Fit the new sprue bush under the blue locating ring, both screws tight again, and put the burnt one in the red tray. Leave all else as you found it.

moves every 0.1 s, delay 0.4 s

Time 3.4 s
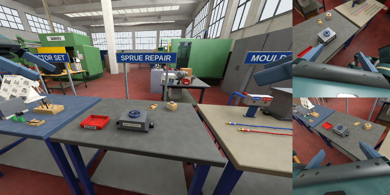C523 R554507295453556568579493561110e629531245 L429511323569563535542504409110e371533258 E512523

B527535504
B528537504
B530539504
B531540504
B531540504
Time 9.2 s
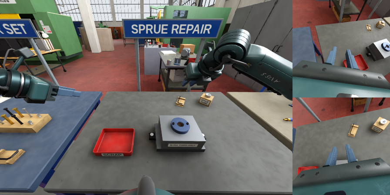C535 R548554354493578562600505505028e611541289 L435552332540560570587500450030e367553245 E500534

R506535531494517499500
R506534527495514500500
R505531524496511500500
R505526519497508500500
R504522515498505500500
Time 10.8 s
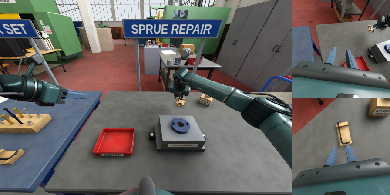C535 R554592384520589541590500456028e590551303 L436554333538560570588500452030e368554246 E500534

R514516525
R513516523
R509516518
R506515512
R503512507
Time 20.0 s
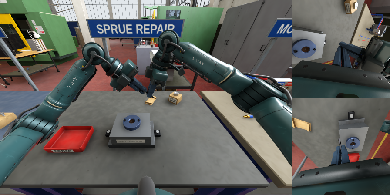C535 R503559341471596502512506401004e578539308 L500553339571570511570428505005e413564301 E500534

R500500500500500500525
hold
hold
hold
hold
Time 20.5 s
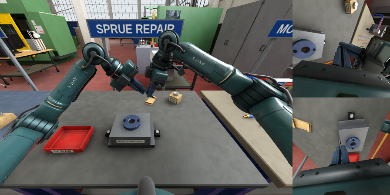C535 R503559341471596502512506401009e579539308 L500554339571570511570428505005e413564301 E500534

R504497500
R511493501500499500500
R517490500502497501500 L498497499
R519490499503494501500 L495492499501501500500
R517493497505490501500 L491489498503504502500
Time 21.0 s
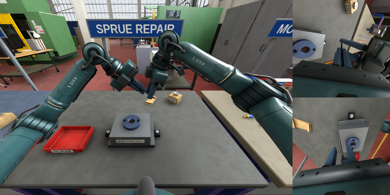C535 R503559341471596502512506401029e579539308 L500554339571570511570428505005e413564301 E500534

R512497496508486502500 L489489497505507503500
R506502495510483503500 L490492496507512505500
R504503494510482503500 L491497496510516507500
R502504494510482503500 L493500495512519509500
R502504493511481503500 L493503495512520510500
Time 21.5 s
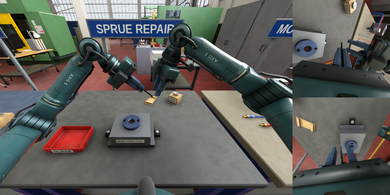C535 R512555340468595505526514404029e587539305 L497550338570571510571430498005e412561301 E500534

R502504493511481503500 L493503495512521510500
R503504493510481503500 L493503495513521509500
R502504493510481503500 L493502496513521509500e497486501
R502504493511481503500 L493503496513521509500e494482500
R502504493511481503500 L493502496513521509500e490479498
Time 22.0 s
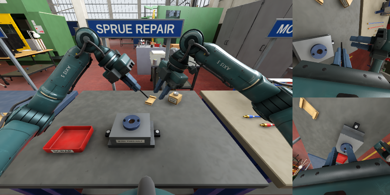C535 R513557337460591512554533423029e594543302 L492550336560580503574445461005e412556303 E500534

R502504493510481503500 L493503496513521509500e494483499
R502504492510481503500 L493502497512521509500e495483499
R502504492511481503500 L493502496512521509500e495483498
R502504492511482503500 L493502496511522509500e495481497
R502503492511482503500 L493502496509523508500e496484498
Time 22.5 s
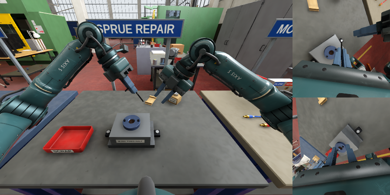C535 R514559333451586514574549453029e600549298 L489551334548588502559471424005e410548303 E500534

R503505492511482503500 L493503496506524508500e499484499
R503504493512482502500 L493502495505524508500e500483499
R503504493514483501500 L493502495504524508500e501482499
R502503493515484501500 L493502495504525508500e500481498
R502504493516485501500 L493502495504525508500e500479497
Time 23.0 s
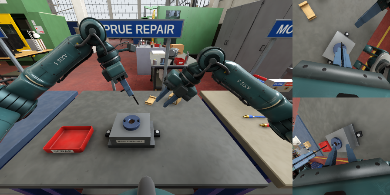C535 R516561329442581513580559490029e606555293 L485553332535594502525492404005e408539302 E500534

R503504493516485502500 L493502495504525508500e500482497
R503504493516486502500 L493501496504524508500e501482497
R503504494516486501500 L493502496504525508500e501480496
R502504493517486501500 L493502496503525508500e502481496
R502504493517485501500 L493502496503524508500e502483496
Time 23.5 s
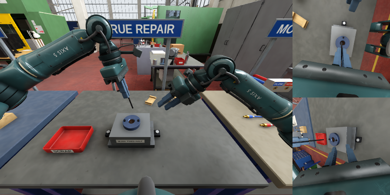C535 R517563325437575517576557530029e611558287 L481554329520598497482500402005e408529301 E500534

R503503493516485501500 L494503497503521507500e502487497
R503503493516486501500 L495506498503517505500e500494498
R503503493516486501500 L496510499502513504500
R502504492517485501500 L497513499502509503500
R502504492516485501500 L498514499501506502500
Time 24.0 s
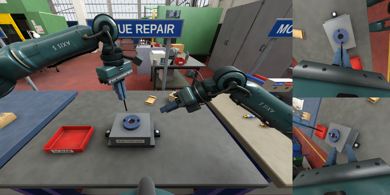C535 R518565321430568521563544564029e616562280 L478555327505600498442501418005e409520299 E500534

R502504492516486501500 L499513500
R502503493515487501500 L500510500500501500500
R502503494514488501500 L500505500
R502503494512489501500
R502503495510491501500
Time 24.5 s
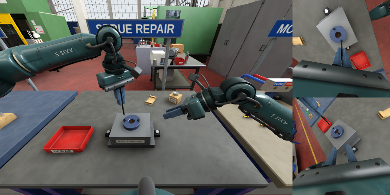C535 R520567317423561521542523588029e621565272 L476561327500600500430500428005e408522299 E500534

R502501496508493501500
R501501497507494501500
hold
R500501499
hold
